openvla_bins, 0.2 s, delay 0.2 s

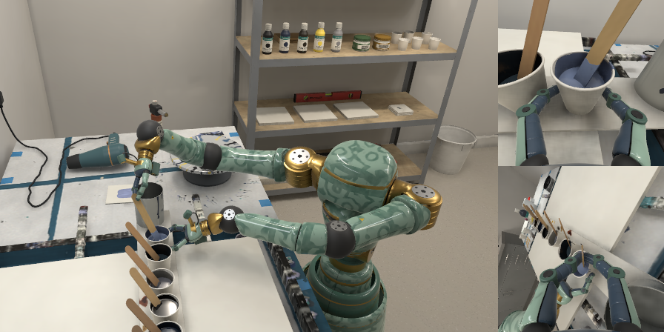R -264 74 1072, -8 91 -40, -65 25 72, 0, tips 0 -2 96, 0 6 97. L -206 181 1087, -95 30 0, -17 -52 84, 44, tips 0 28 97, 0 -27 97. Camera 850, 5 -85 -52

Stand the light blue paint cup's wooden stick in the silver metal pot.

129 95 125 132 142 140 0 128 128 128 128 128 128 128 128 128 128 128 128 90 128 128 128 128 128 128
